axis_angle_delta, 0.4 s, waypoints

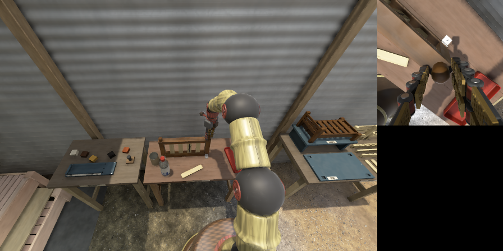R 718 -70 235, 1 1 -100, 64 -77 0, 37. Camera 60 179 1082, 67 -11 -73, -15 -99 0

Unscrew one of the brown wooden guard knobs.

position: -0.1 0.0 0.0; rotation: 0.00 0.01 -1.00 32.6; gripper: 1.7
